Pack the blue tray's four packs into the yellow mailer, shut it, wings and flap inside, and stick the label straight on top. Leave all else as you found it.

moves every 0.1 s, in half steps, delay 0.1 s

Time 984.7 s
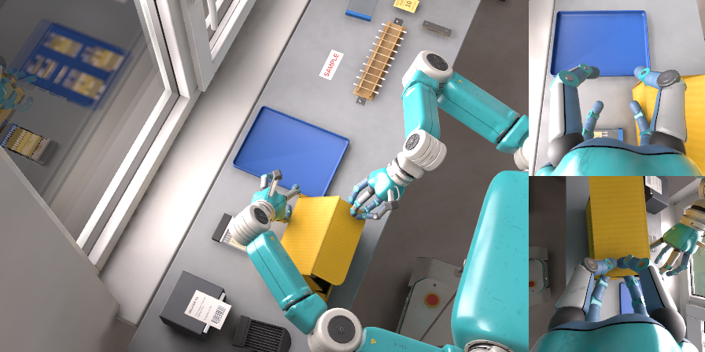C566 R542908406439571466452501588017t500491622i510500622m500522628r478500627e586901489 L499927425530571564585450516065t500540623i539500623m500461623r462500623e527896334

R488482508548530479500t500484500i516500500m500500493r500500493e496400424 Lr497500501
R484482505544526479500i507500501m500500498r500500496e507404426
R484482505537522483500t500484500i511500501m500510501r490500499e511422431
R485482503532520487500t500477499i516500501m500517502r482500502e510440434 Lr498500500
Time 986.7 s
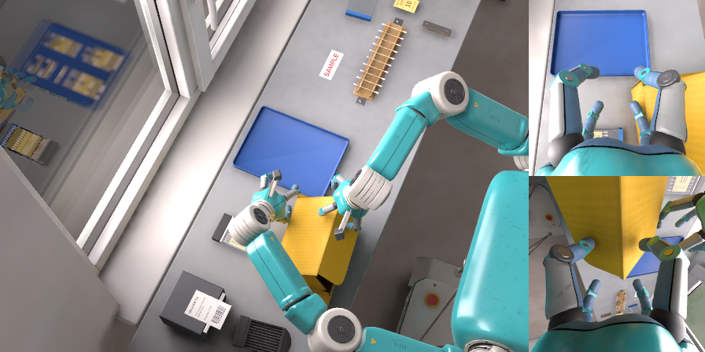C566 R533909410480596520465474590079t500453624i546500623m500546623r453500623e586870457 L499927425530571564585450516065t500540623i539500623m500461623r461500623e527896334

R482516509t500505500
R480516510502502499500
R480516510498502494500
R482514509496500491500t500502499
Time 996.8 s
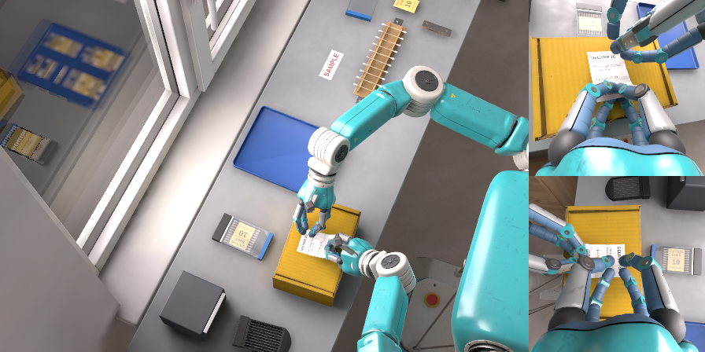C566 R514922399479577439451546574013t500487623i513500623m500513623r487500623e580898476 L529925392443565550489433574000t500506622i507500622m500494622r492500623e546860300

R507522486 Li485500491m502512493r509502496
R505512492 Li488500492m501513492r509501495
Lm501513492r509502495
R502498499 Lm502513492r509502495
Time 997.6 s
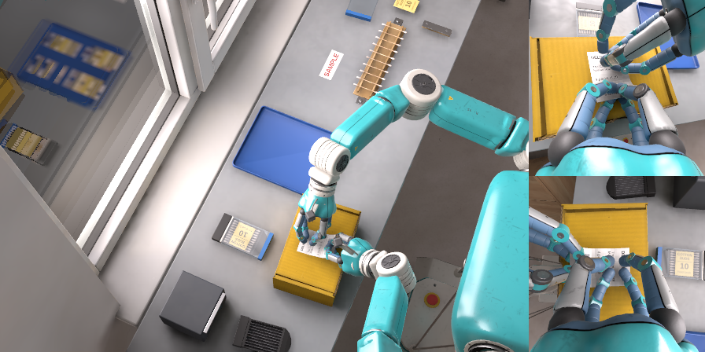C566 R515925397479577439451546574013t500487623i513500623m500513623r487500623e579900476 L529925392443565550489434574000t500506622i507500622m500494623r492500623e546860300

R503510501 Lm502513492r508502495
R503510501m500501500 Lt501490494m502513492r508502496
R502512499 Lm502513492r508502496
R500510500m500504501 Lm502513492r508502496
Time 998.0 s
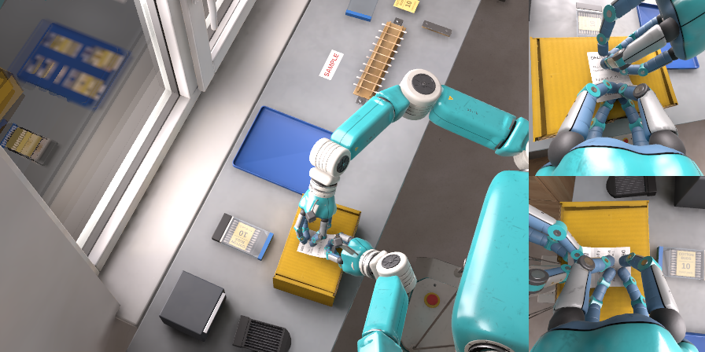C566 R515926397479576439451546574010t500487623i513500623m500511622r488500622e579901476 L529925392443565550489433574000t500506622i507500622m500494623r492500623e546860300

R497510499m500505502r496500501 Lt501490494m502513492r508502496
R494510502m500506503r495500502 Lt501490494m502513492r508502496
R492508503500500500500m500507504 Lt501490494m502513492r508502496
R494510502m500509504r494500503 Lt501490494m502513492r508502496
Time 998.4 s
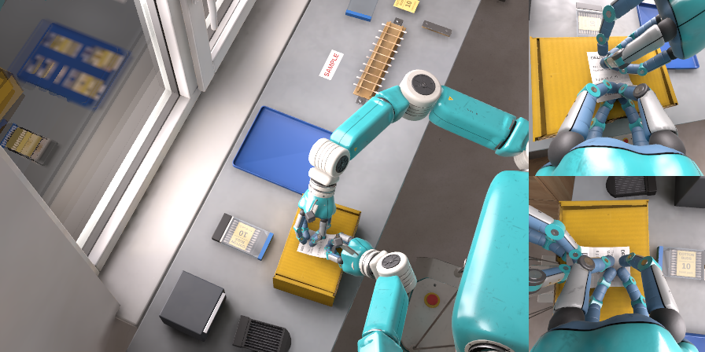C566 R514927397479576439451546574009t500487623i513500623m500509621r489500621e579901476 L529925392443565550489433574000t500506622i507500622m500494623r492500623e546860301

R498510501m500510504r493500503 Lt501490494m502513492r508502496
R503512498m500511505r493500504 Lt501490494m502513492r508502496
R509512496m500512505r492500504 Lt501490494m502513492r508502496
R516512495m500513505r491500504 Lt501490494m502513492r508502496
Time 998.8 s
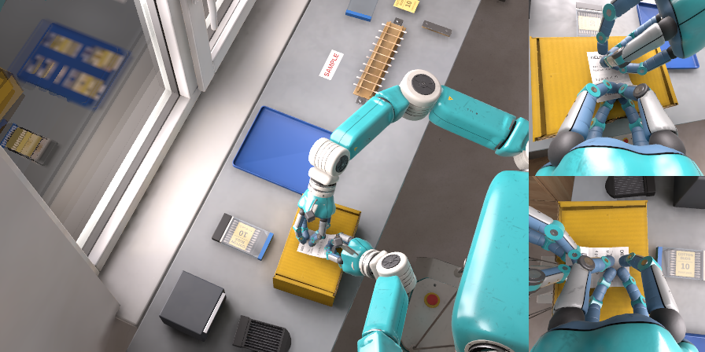C566 R515927397478576439451546574010t500487623i513500623m500510621r489500622e579901477 L529925392443565550489434574000t500506622i507500622m500494623r492500623e546860301

Rm500513505r490500504 Lt501490494m502513492r508502496
R505512497m500513505 Lt501490494m502513492r508502496
Rm500514506r489500505 Lt501490494m502513492r507502496
Rr488500505 Lt501490494m502513492r507502496
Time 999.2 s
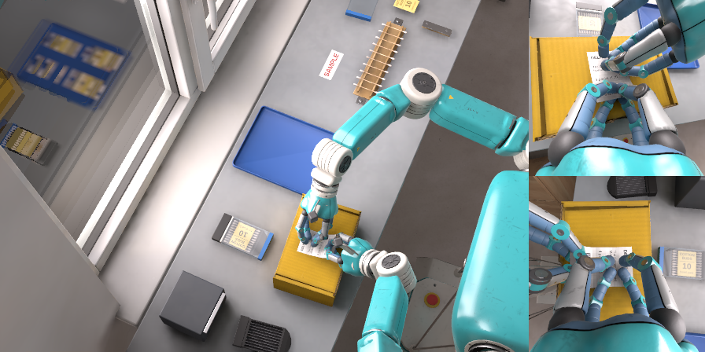C566 R516926397478576439451546574011t500487623i513500623m500511622r489500622e580901477 L529925392443565550489434574000t500506622i507500622m500494623r492500623e546860301

Rm500515506 Lt501490494m502513492r507502496
Rm500515506r487500505 Lt501490494m502513492r507502497
Rm500516506r487500505 Lt501492496i490500495m502510495r506502498
R502512499r486500505 Lt500497498i497500498m501503498r502501499
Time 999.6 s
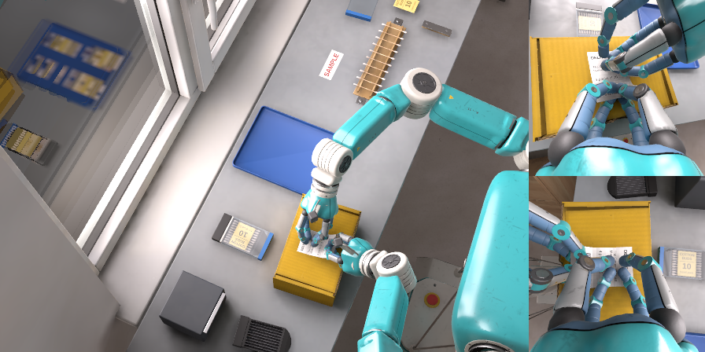C566 R516926397478576439451546574011t500487623i513500623m500511622r489500622e580901477 L529925392443565550489434574000t500506622i507500622m500494623r492500623e546860301

Rm500517506r486500505 Lt500501500i501500500m500499500r499500500
L500496500t500502500i502500500m500498500r498500500
R502512499m500517505r485500504 Lt500503500i503500500m500497500r497500500
Rm500518505 Lt500504500i504500500m500495500r496500500
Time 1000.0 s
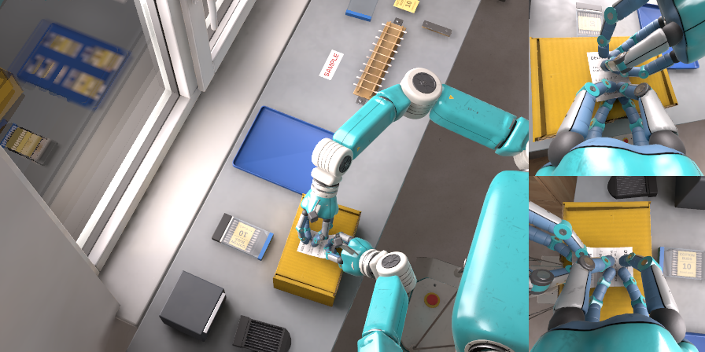C566 R516926397478576439451546574012t500487623i513500623m500512623r488500623e580901477 L529925392443565550489434574002t500508623i510500623m500492623r490500623e546860301

Rr485500504 Lt500512500i509500500m500488500r489500500
Rm500518505 Lt500510500m500486500
R500512500r486500505 Lm500486500r493500500
Rm500518505 Lm500488500r498500500
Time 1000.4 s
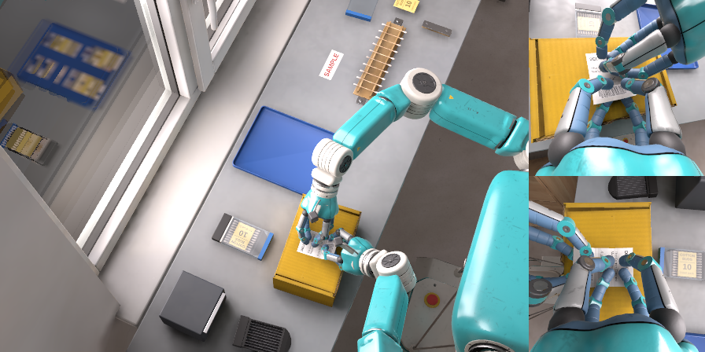C566 R516926396478576438451546574013t500486623i513500623m500513623r486500623e580901477 L529925392443565550489433574020t500518623i517500623m500484622r481500623e546860301

Li502500500
L501498494m500491500
R499512503 L501496494m500492501
Rr488500504 L501496494
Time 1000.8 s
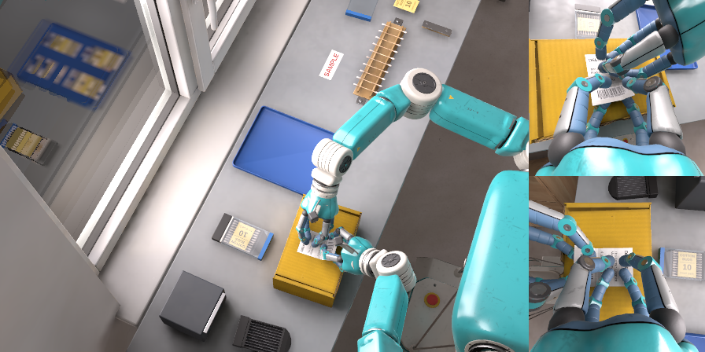C566 R516926396479576438451546574014t500486623i513500623m500514623r485500624e580901477 L529925392443565551490433574026t500519623i519500623m500480622r481500623e546860301

Rm500517505 L503494493m500493502
hold
Rr489500503 L505496497m500497502
L514498496m500500501
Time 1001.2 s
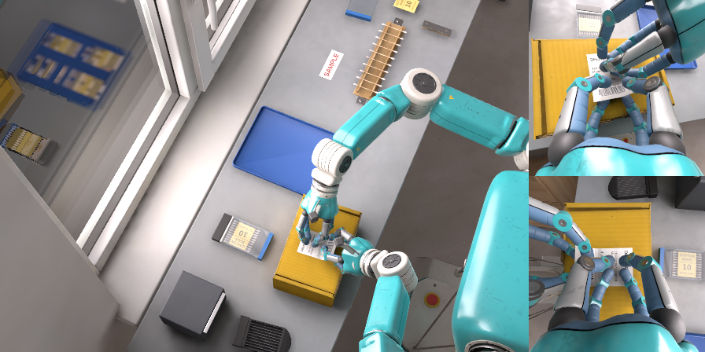C566 R516926396479576438451546574014t500486623i513500623m500514623r485500624e580901477 L529924392443565550489433574031t500519623i519500623m500475623r481500623e546860300

Rr490500503 L522498493m500501501
L525498491498500494500m500502501
L525498491497500488500m500502501
Rm500516505r491500503 L525498491496500486500m500501501
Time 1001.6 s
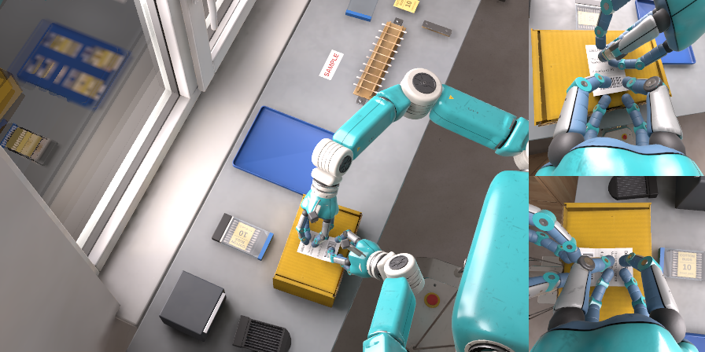C566 R516926396479576438451546574014t500486623i513500623m500514623r484500624e580901477 L534924390445567550487434574027t500519623i519500623m500479623r481500623e547859299

L522498493495500484500e513490494
Rr492500503 L520498494495500484500m500502499
L523496495496500486500
R499512503r493500503 L517496496496500491500m500501499
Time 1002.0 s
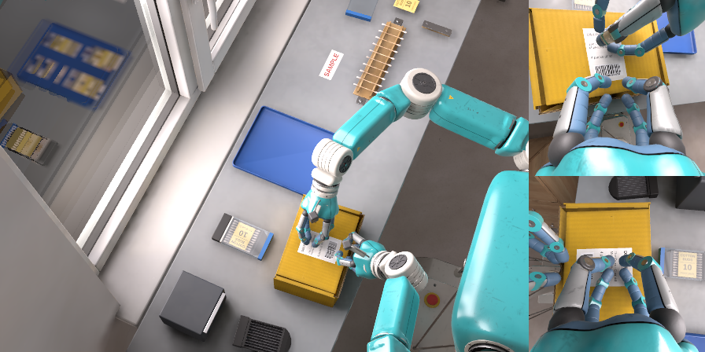C566 R516926396479576438451546574014t500486623i513500623m500514623r484500624e580901477 L539924388453575547480439577025t500519623i519500623m500480623r481500623e550857298

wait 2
Rr494500502
Rm500515505
Rr495500502
hold
L497500499
Rm500515504r496500502
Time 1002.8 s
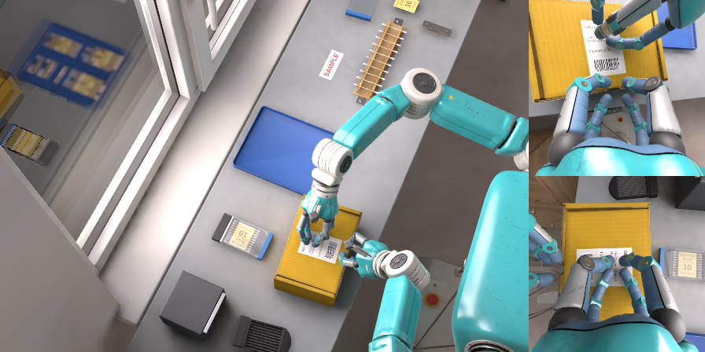C566 R516926396479576438451546574014t500486623i513500623m500514624r484500624e580901477 L540924388455576546479441578025t500519623i519500623m500480623r481500623e550857297

hold
Rr497500501
Rm500514504
L498496494501506502500t500496500i496500500m500505500r505500500
Rr498500501 L495492482500518507500
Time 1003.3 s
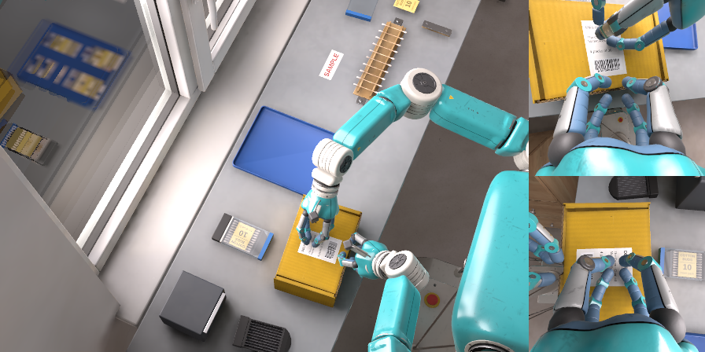C566 R516926396479576438450546574014t500486623i513500623m500514623r484500624e580901477 L539924388455576546479440578025t500519623i519500623m500480623r481500623e550857297

L490488466499534510500t500496500i496500500m500505500r505500500
L484484453497546514500i497500499m500504499r503500499
Rr499500501 L476484449496552517500t500494497i491500496m500510495r509500495e521554396
Rm500514504 L474488455497556518500t500499500i497500499m500503499r503500499e524554408
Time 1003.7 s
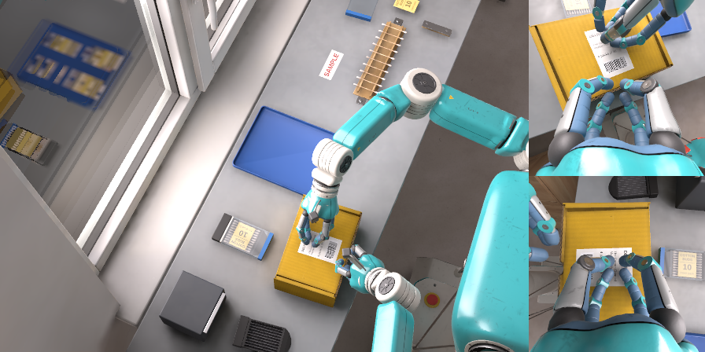C566 R516926396479576439451546574014t500486623i513500623m500514623r485500624e580901477 L537922380462573557506441580015t500515623i515500623m500486623r486500623e551864282

L470492467497556518500t500496498i493500497m500507497r507500497
Rr499500500 L463498476497554518500t500494497i491500495m500509495r509500495
L464506485498548516500t500503501i504500502m500496502r496500502
Rr499500500 L469512492500540514500t500503502i505500503
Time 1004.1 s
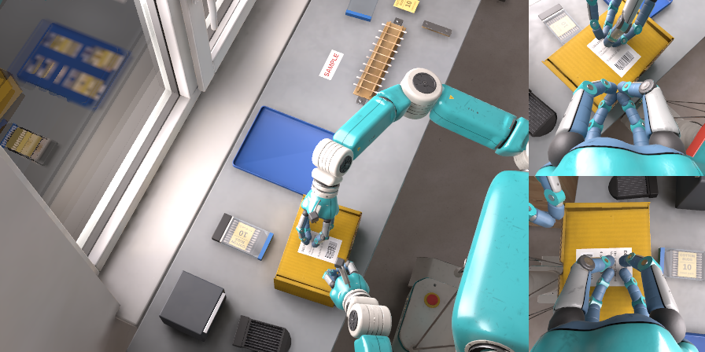C566 R516926396479576439451546574014t500486623i513500623m500514623r486500623e580901477 L529921373480570569548446569004t500510620i508500619m500492620r493500620e554877266

L479518497499528510500t500504503
L492522498499514506500
L499520498i501500501
hold
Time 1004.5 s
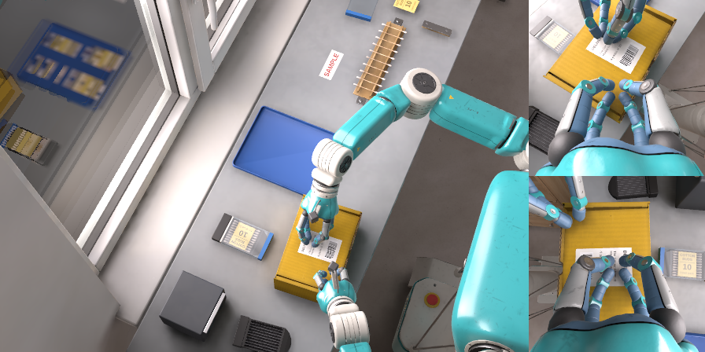C566 R516926396479576439451546574013t500486623i513500623m500513623r486500623e580901477 L526925373485569571559449562013t500514623i513500623m500487623r487500623e553879266

Rm500515505r499500500
hold
Lm500498501
L501502502
Rr500500501 Lm500497501
R494508494 L502504499
R484508479 L502504499
